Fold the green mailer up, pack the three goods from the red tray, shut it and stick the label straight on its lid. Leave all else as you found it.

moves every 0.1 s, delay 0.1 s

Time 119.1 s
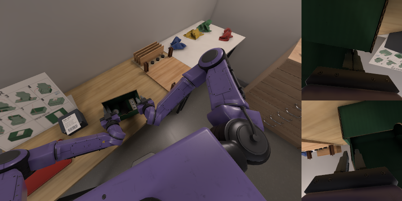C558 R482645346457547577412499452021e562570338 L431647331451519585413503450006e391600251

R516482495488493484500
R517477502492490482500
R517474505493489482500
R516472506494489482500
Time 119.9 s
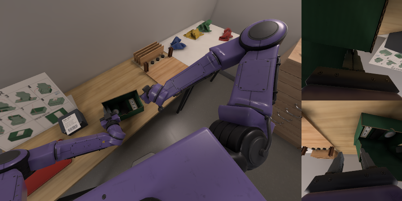C558 R492629346467576557430521432059e579544328 L431647331451519585413502450006e391599251

R494476503500483485500
R493476502500482486500
R492476501500482486500
R491475501499482486500
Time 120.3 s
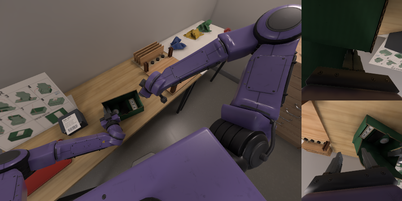C558 R490621347470581550451531419059e579535323 L431647331451519585413502450006e391600251

R491475501499482486500
R490477501499482486500
R489479501500482486500e490492497
R487482500500482486500
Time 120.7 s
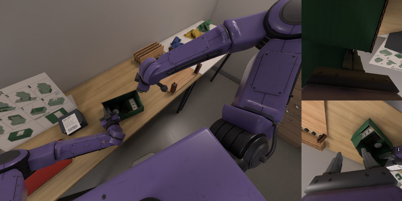C558 R487613347474586543475537410059e577529320 L431647331451519585413502450006e391600251

R483485499500482487500
R476488497499481488500
R469492495499480489500
R462497493499480490500
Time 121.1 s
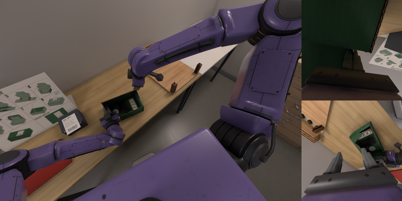C558 R481607346479590537501538408059e571526320 L431647331451519585413502450006e391599251

R458502492499480490500e457504510
R455505491499480490500e453508511
R455506491498480490500
R459506491498482492500
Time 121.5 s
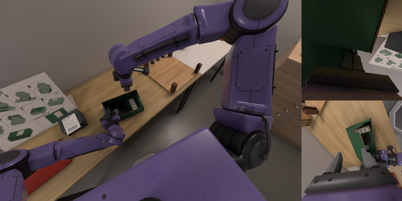C558 R466608343483593531529535411059e557527323 L431647331451519585413502450006e391600251

R467505492499485494500
R480503495500491497500
R491501498
R498500500500499500500
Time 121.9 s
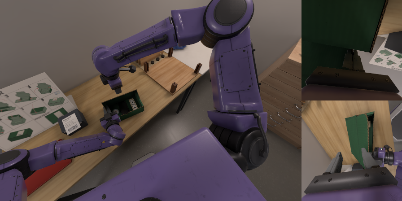C558 R456609341485595527545531416059e544530324 L431647331451519585413502450006e391599251

hold
hold
R500507503500502500500
R501514503499504499500
R504520497497504498500
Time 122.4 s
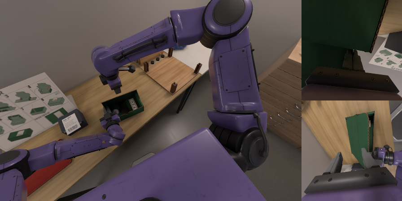C558 R455610341485595527545531416059e543530324 L431647331451519585413503450006e391599251

R506521489493502496500e496510505
R507524485491501495500e496513507
R507528486489500495500
R505532490489500495500
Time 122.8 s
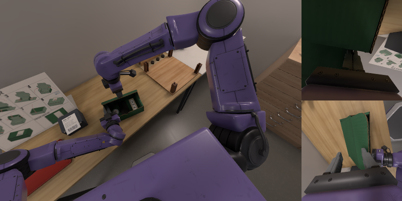C558 R457616339489597521543524413059e541532326 L431647331451518585413503450006e391600251

R503535494488500494497
R501533499486500493500
R499529503486500493496
R497523506
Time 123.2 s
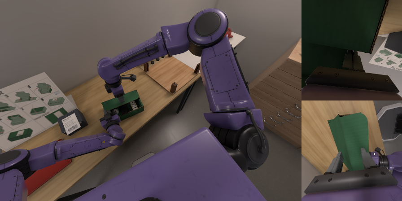C558 R458627336496600507545508411056e537539329 L431647331451518585413502450006e391600251

R496518508497500498493
R496514508502500501500
R496514509504500502488e497507502
R497511509509500504500e502501501
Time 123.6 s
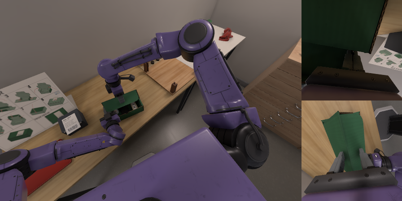C558 R457632338500600499545499411046e534545331 L431647331451519585413502450006e391600251

R498509507513500506490
R498507507517500508500
R498506506516500508500 L500499501499500500516
R498506505512500506500 L501499503499502499500
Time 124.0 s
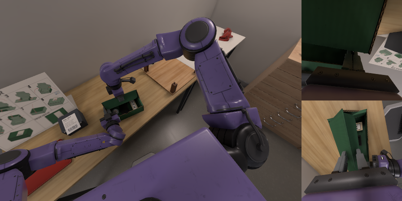C558 R456633340494599513544515412029e535543330 L431648331451518585413502450006e391600251

L502498504498504499500e498487505
L506498495493504497500e493483502
L510498483487504494500
L515498472482503491500
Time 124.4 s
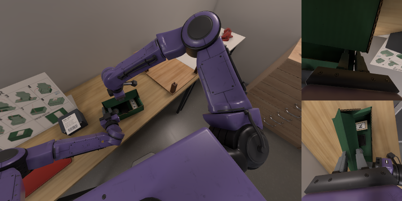C558 R456634341488597523543526414028e535540328 L431648331454522586412501453022e390597252

L515498467480502490500
L505498467479501490500
R499503502 L493495469480500490500
L481491472482500491500
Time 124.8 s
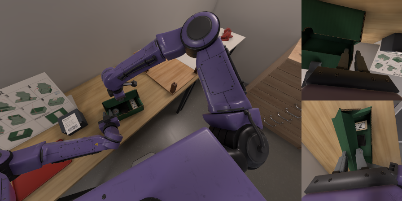C558 R455634341488597523544526414027e535540329 L436647321460544580411500455022e385592248

L476490476485500493508
R500505499503501502500 L476491482488503499500
R502508496507501504500 L478494488491506504500
R503510494511500506500e497491494 L479495492492509509500
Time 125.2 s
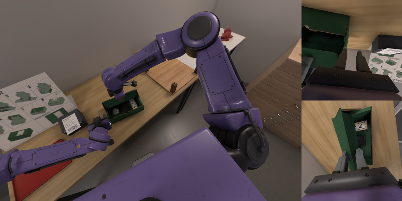C558 R456634341488596524543527414027e535540329 L429643313465561571410499456030e377583238

R504511493512500506500e494491493 L479495493493510511500
R505513492515500507500e488491491 L479495493493511512500
R506516491518500508500e480492488 L479495493493511512500
R506519490520500509500e475498489 L479495493493511512500
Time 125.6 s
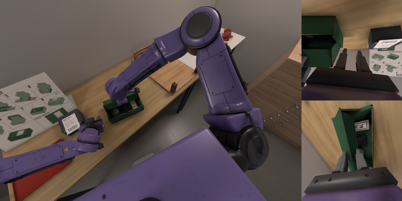C558 R457638339481591537541542419027e533536326 L422641309466563569407485468030e374577230

R505521490520500510500 L479494493494511512500
R504520492518500510500 L479494493494511512500
R503518493517500509500 L479494493493511512500
R503516495515500508500 L480495493493510511500
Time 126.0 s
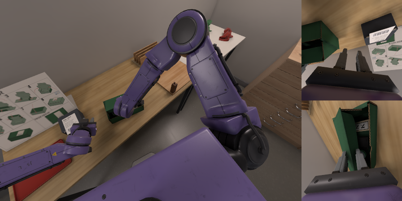C558 R459644336472577558534564431027e524537323 L415639307466564569406469483030e372573222

R502514496513500507500 L482495494494509510500
R501510497 L488497496496506507500
R501505498504499502500 L494498498
hold
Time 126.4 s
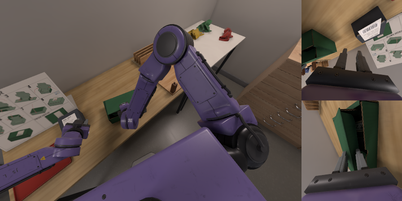C558 R459649334466564569528577443027e516543321 L409637305466565568410457496030e371570214

hold
hold
R501501498493501496506 L498501499499501503500
R503501496486501492514 L496502497498503505500
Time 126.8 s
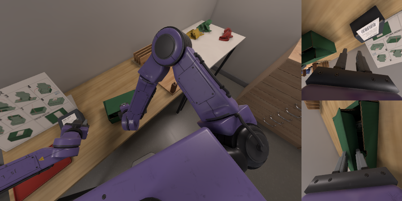C558 R459649334465563569528578444027e516544321 L408637304466565568410456497030e371570213

R503500495481501490500 L495502496497504508500
R503500494479500490512 L494502496496504508500
R503501493479500490500 L494503496496504508500e501503498
R503503492479500490507 L494503497496504508500
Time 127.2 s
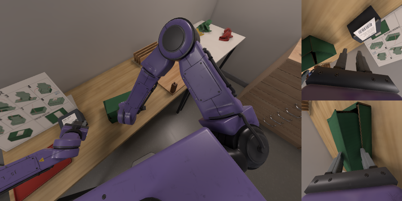C558 R461650332473578556535563430055e521539322 L407638303464564568414449501030e371570213

R504506490480500490500e514501508 L494503496496505508500
R504508490481500491500 L493502496496505509500
R504511491482500492500 L493502496496504509500
R503513493483500492500 L494502497497504509500
